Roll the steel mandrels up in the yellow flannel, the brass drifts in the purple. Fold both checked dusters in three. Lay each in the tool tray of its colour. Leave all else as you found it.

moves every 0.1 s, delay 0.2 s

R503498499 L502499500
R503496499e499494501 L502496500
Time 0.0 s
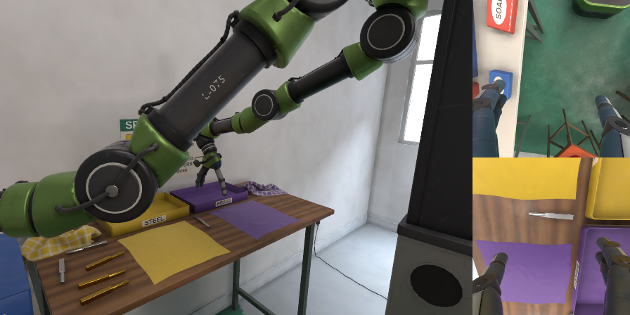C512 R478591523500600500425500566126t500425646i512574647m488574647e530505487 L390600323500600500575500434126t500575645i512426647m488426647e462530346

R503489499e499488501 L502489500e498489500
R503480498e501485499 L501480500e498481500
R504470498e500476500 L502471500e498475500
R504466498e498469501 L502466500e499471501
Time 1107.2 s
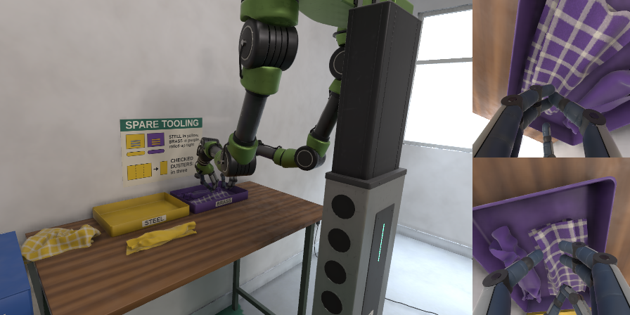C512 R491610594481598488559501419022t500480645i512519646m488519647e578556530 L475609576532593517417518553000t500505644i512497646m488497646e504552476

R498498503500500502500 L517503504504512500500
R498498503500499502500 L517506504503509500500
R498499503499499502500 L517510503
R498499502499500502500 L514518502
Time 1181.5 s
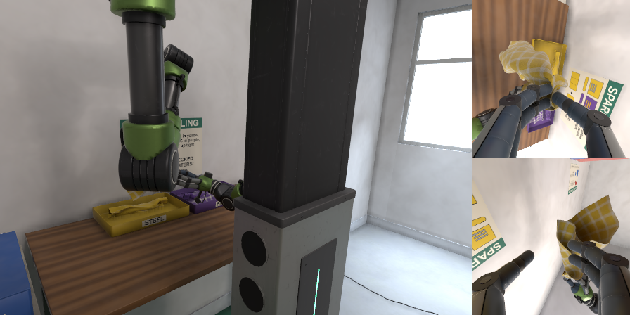C512 R445573505413460472529503404049t500466645i512533647m488533646e540535458 L430518481469588535439453563000t500510644i512493647m488493646e459535387

R497499498
R499499498498497502500
hold
hold
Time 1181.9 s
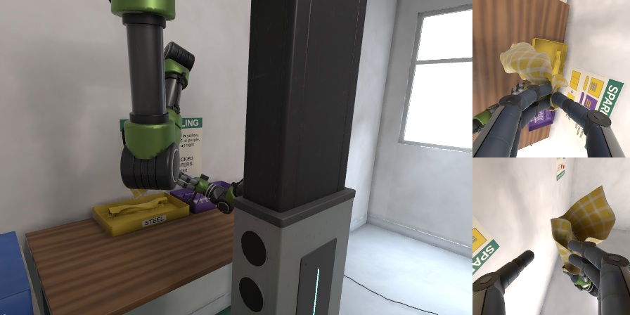C512 R443573504418454467537500407049t500466645i512533647m488533646e535535464 L431517482469588535438453563000t500510644i512493647m488493646e459535388

L501499499
hold
hold
hold
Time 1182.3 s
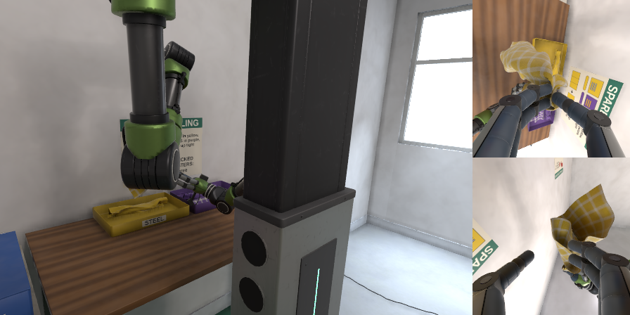C512 R443573504418453467537500407049t500466645i512533647m488533646e535535464 L431517482469588535438453563000t500510644i512493647m488493646e459535388

hold
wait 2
R497499499500499500500t500503500i500496500m500497500
R494499499500498500500t500512500i500488500m500488500
R488499499500496500500t500512500i500487500
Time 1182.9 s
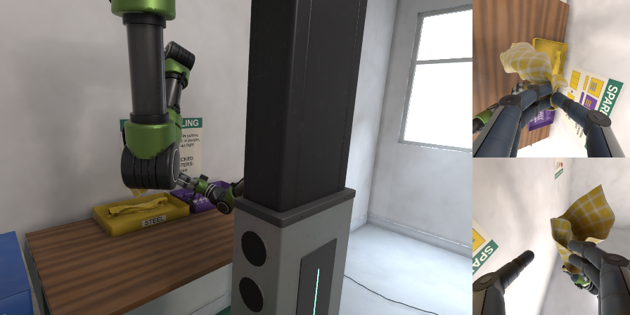C512 R443573504418453467537500407049t500466645i512533647m488533646e535535464 L431517482469588535438453563000t500510644i512493647m488493646e459535388

R484499498500494500500t500502500i500498500m500499500
R481498497500494500500t500507498i500493498m500494499
R481497496500494500500t500504500i500497500m500496500
R482497495501494500500t500507499i500494499m500495499
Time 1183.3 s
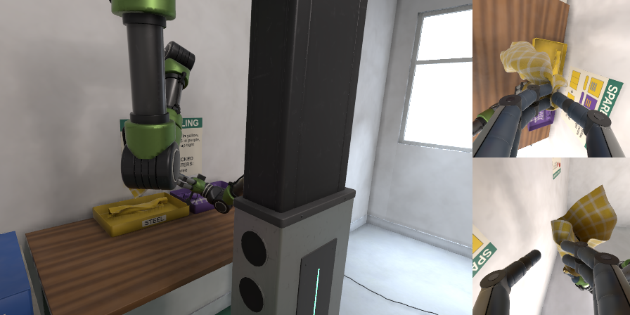C512 R440573504420453463541500409031t500475645i512523647m488524647e530534468 L431517482469588535438453563000t500510644i512493647m488493646e459535388

R482496494501494500500t500513496i500489497m500489497
R483496493501494500500t500502500i500498500m500498500
R483496493500495500500t500496502i500503501m500501501
R484496492500496500500m500504502
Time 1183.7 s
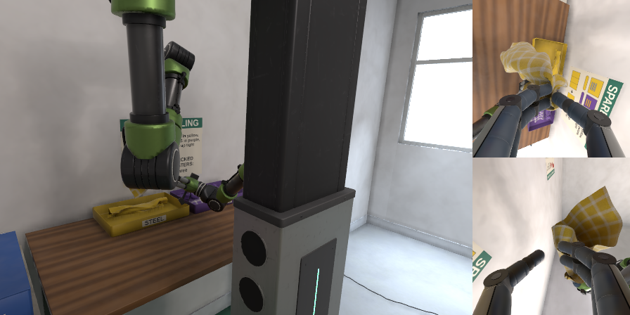C512 R433572503422453458547500412011t500486643i512514645m488516645e525532472 L431517482469588535438453563000t500510644i512493647m488493646e459535388

R485495491500496500500t500496501
R486495490500496499500
R486494489
R486494489500497500500
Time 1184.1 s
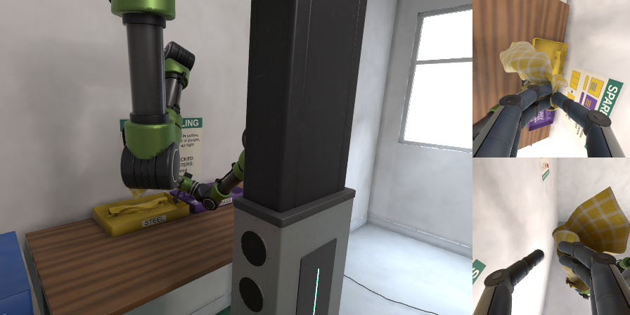C512 R428571500424453454551500414021t500480645i512518646m488518647e522531474 L431517482469588535438453563000t500510644i512493647m488493646e459535388

R487493489500497500500
R488493489
R490494490
R492495491500499500500
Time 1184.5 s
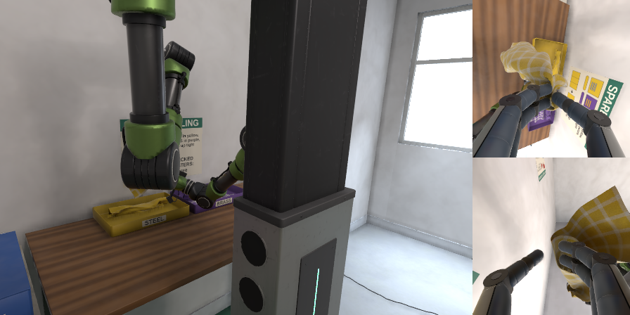C512 R424569497426453452555500416021t500480645i512519646m488519647e520531473 L431517482469588535438453563000t500510644i512493647m488493646e459535388

R495496493
hold
hold
hold
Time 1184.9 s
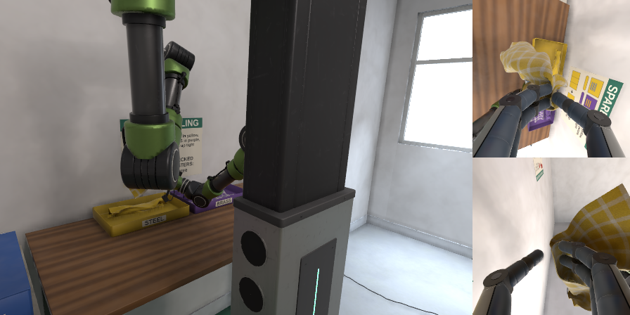C512 R421567495427453451556500417021t500480645i512519646m488519647e520531472 L431517482469588535438453563000t500510644i512493647m488493646e459535388

hold
Rt500505500i500496500m500495500
hold
R501499498t500505500i500495500m500495500
Rt500505500i500495500m500495500
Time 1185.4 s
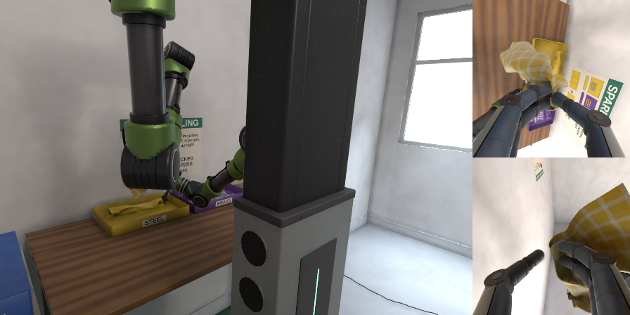C512 R421567495427453451556500417014t500484645i512516646m488515647e520531472 L431517482469588535438453563000t500510644i512493647m488493646e459535388

Rt500505500i500495500m500495500
R500499499t500505500i500495500m500495500
Rt500505500i500495500m500494500
Rt500505500i500495500m500494500
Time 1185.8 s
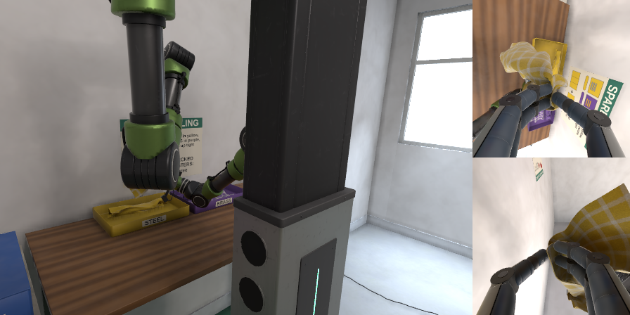C512 R421567494427453451556500417004t500489645i512511647m488510647e520531472 L431517482469588535438453563000t500510644i512493647m488493646e459535388

Rt500505500i500495500m500494500
Rt500505500i500495500m500494500
Rt500506500i500494500m500494499
Rt500502499i500493499
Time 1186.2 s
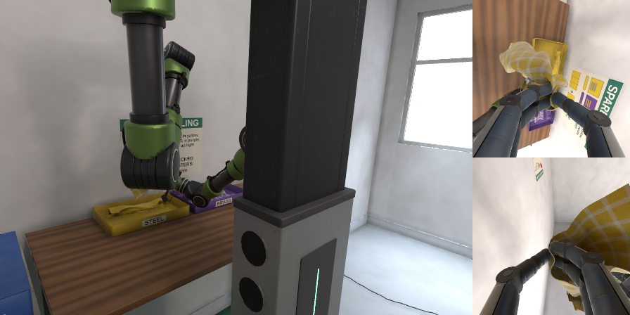C512 R421567494427453451556500417000t500492647i512507648m488506648e520531472 L431517482469588535438453563000t500510644i512493647m488493646e459535388

Rt500512494i500490496m500489495
Rt500522487i500483491m500481490
Rt500529482i500478487m500476486
Rt500528483i500479488m500477487
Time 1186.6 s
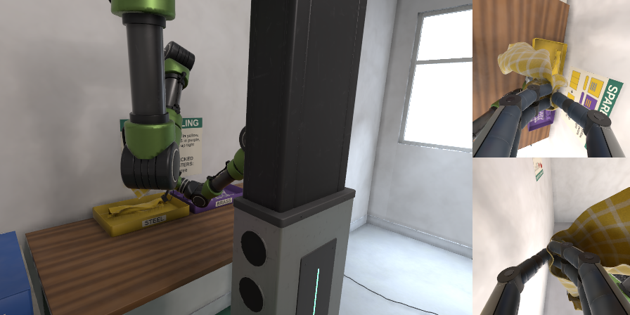C512 R421567494427453451556500417000t500494646i512504647m488504648e520531472 L431517482469588535438453563000t500510644i512493647m488493646e459535388

hold
hold
hold
R501499498
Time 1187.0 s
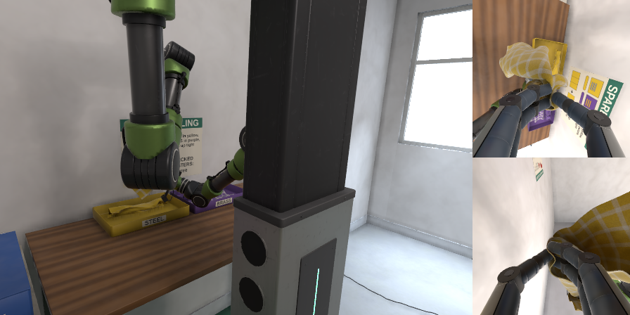C512 R421567494427453451556500417000t500494646i512503647m488503647e520531472 L431517482469588535438453563000t500510644i512493647m488493646e459535388

hold
hold
hold
hold
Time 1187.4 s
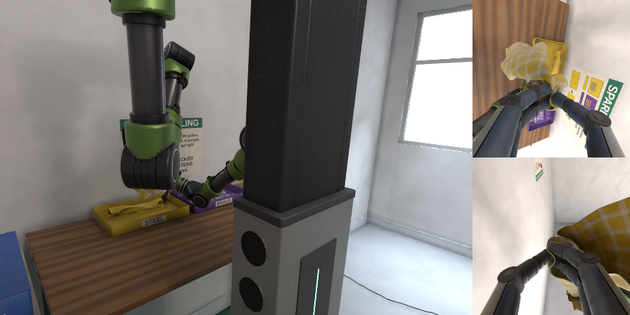C512 R421567494427453451556500417000t500494646i512503647m488503647e520532472 L431517482469588535438453563000t500510644i512493647m488493646e459535388

hold
R501499499
hold
hold
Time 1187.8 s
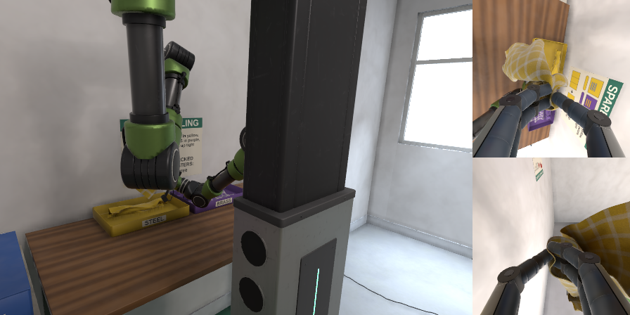C512 R421567494427453451556500417000t500494646i512503647m488503647e520532472 L431517482469588535438453563000t500510644i512493647m488493646e459535388

hold
hold
hold
hold
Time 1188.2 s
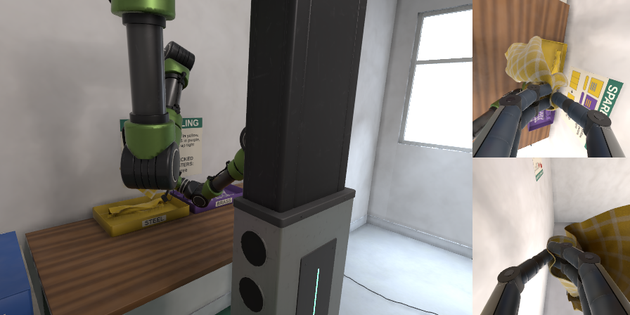C512 R421567494427453451556500417000t500494646i512503647m488503647e521532471 L431517482469588535438453563000t500510644i512493647m488493646e459535388

hold
hold
hold
hold
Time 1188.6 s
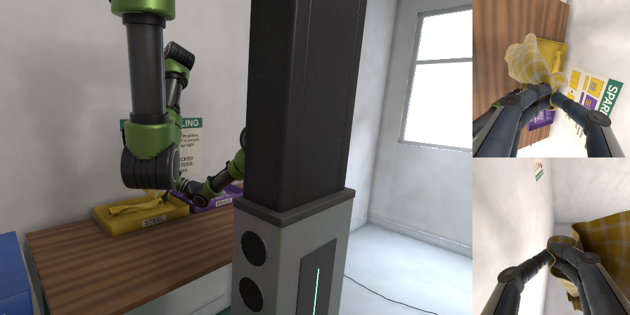C512 R421567494427453451556500417000t500494646i512503647m488503647e521532471 L431517482469588535438453563000t500510644i512493647m488493646e459535388

hold
hold
hold
hold
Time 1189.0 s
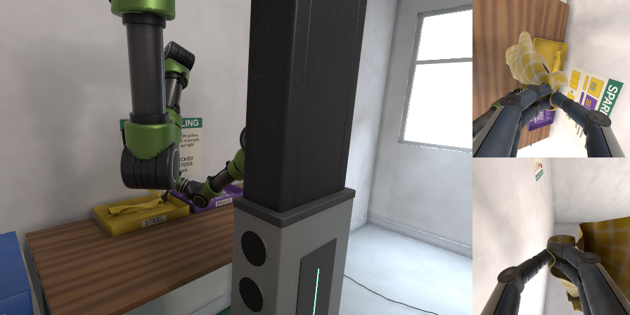C512 R421567494427453451556500417000t500494646i512503647m488503647e521532471 L431517482469588535438453563000t500510644i512493647m488493646e459535388

hold
hold
R504499500504502499500 L500500498
R507498502507505498500 L499501497
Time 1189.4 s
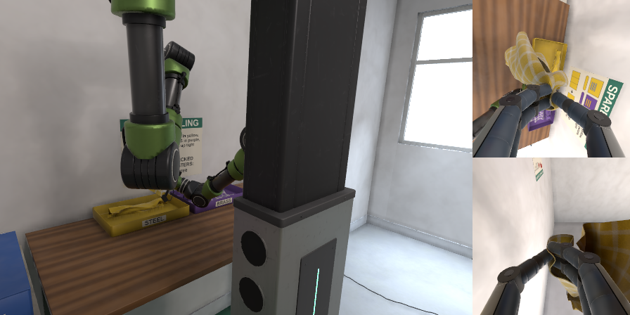C512 R421567494427453451556500417000t500494646i512503647m488503647e521532471 L431517482469588535438453563000t500510644i512493647m488493646e459535388

R511497504512510496500 L498503496501501500500
R515496506515513494500 L497504495501501499500
R517494506516516492500 L497504495
R518493507516516490500 L496505494501501499500
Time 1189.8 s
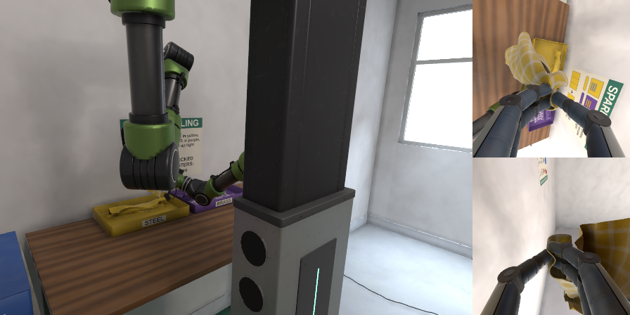C512 R423567495421461453549507413000t500495645i512503647m488503647e528534467 L430518481470588536439453564000t500510644i512493647m488493646e459535386

R517492506516516489500 L496505495501501499500
R517492506516515489500 L495505495
R517491506515515488500 L496505495501501499500
R516490506514514488500 L496505495
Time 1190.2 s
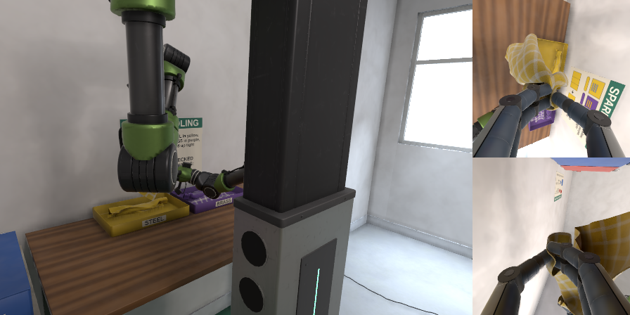C512 R428565498410479462535518408000t500495645i512503646m488504647e542535456 L428520480471588537439454564000t500510644i512493647m488493646e459535383

R516489505513513487500 L496506495501501499500
R515489505513513486500i500481490 L496506495501500499500
R515489504513512486500 L496506495501500499500
R515489504513511486500 L497505496501501499500
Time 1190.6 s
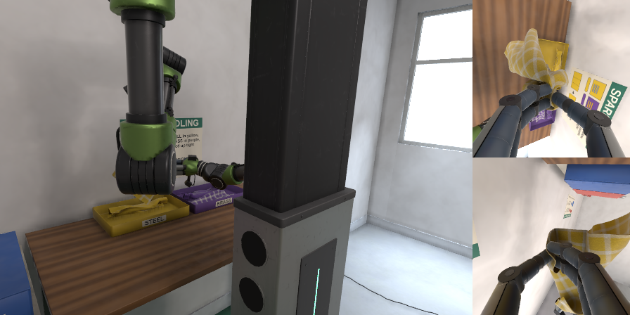C512 R433563500403498474524528407000t500495645i512503646m488504648e552534448 L427522479472588538439454564000t500510644i512493647m488493646e459535380

R514488504512510486500 L497506496501501499500
R514488503512509485500 L497506496501501499500
R513487503511509485500 L497506496
R514485503511508485500 L497506496501500499500
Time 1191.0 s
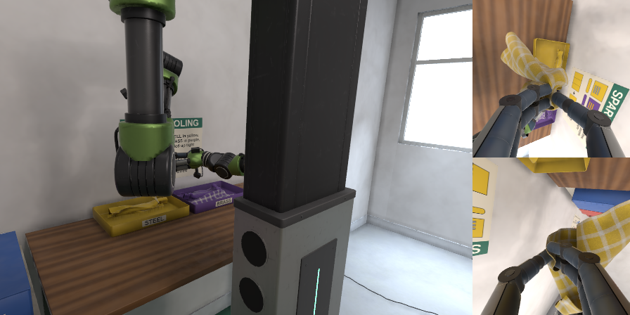C512 R438559502403519487519537409000t500495645i512503646m488504648e560532442 L426524477474588539438454564000t500510644i512493647m488493646e460535377

R513483503511508486500 L497506496501500499500
R513482503511507486500 L497506496500501498500
R513482502511507486500 L497506496
R512481502511506485500 L497506497500501499500
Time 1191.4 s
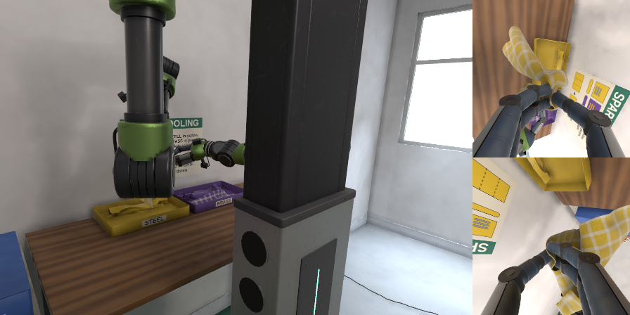C512 R441556503406533497518544412000t500495645i512502646m488504648e566530439 L425526477475588539438454564000t500510644i512493647m488493646e460535374

R512480502511506485500 L498506498
R511479502510505485500 L498506498501500499500
R511479502510505486500 L498506497
R510480501509504486500 L498506497
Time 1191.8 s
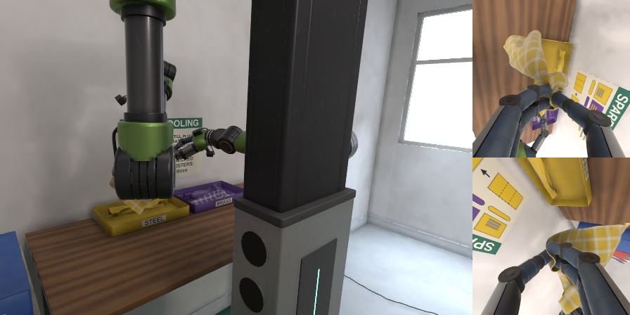C512 R445550504413548508520551416000t500496645i512502646m488504648e570529438 L424528476477589540438455564000t500510644i512493647m488493646e461535373

R509480501509503486500 L498507497500501499500
R508480501509503486500 L498507497
R506481501509503486500t500525485 L498507498500501499500
R505482500508503486500 L498507498
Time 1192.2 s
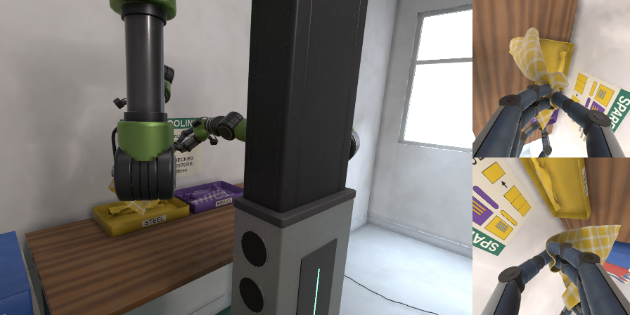C512 R448544505422560517525555420000t500496645i512502646m488504648e571529440 L423530475478589540438456564000t500510644i512493647m488493646e462534370

R504482500507502486500 L498507498500500499500
R504482500507502486500 L498507497
R504482500507502486500 L498507498500501499500
R504483500506502485500 L498507498501501499500
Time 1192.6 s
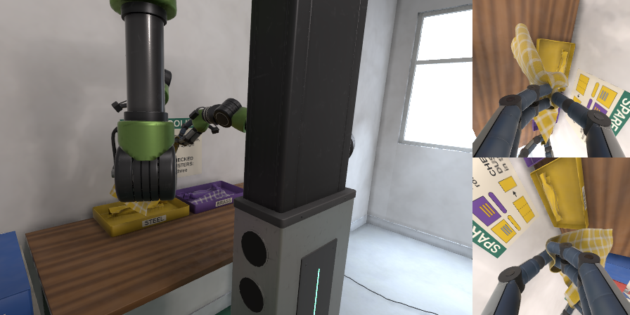C512 R450539505432570524532557424000t500496645i512502646m488504648e569530444 L422533475479589540437456565000t500510644i512493647m488493646e462534369

R503483500506502486500 L498507498
R503483500505501486500 L499507498500500499500
R503484500505501486500 L499508498500500499500
R502483500504501486500 L499508498
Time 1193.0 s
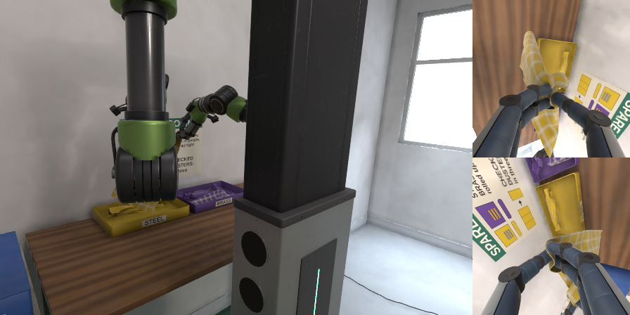C512 R451534506445578530539556427000t500496645i512502646m488504648e564532448 L421535475480589541437456565000t500510644i512493647m488493646e463534367

R502484500504501486500 L499508498500501499500
R501483500503501486500 L499508498500501499500
R501485500502501487500 L499507498
R501486499502501488500 L500506499500500499500
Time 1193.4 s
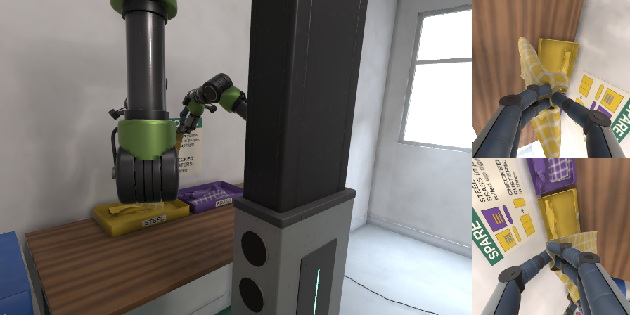C512 R452529506457584534547552429000t500496645i512502646m488504648e555534452 L421538474481589541437457565000t500510644i512493647m488493646e464533366

R501490499501501491500 L500504499
R501492499501501493500 L501503499
hold
hold
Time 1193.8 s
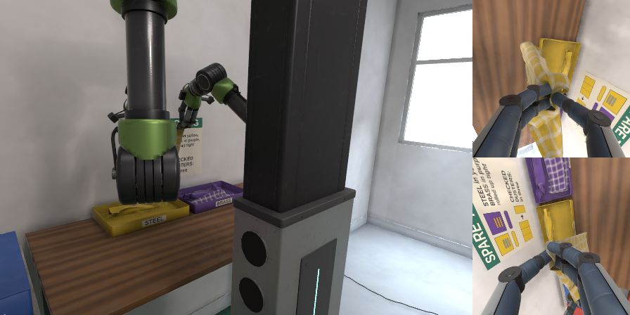C512 R452525506467588535552548429000t500496645i512502646m488504648e547535455 L420540474482590541437458565000t500510644i512493647m488493646e464533365

R501499499500500499500 L501500499
hold
hold
R501499500
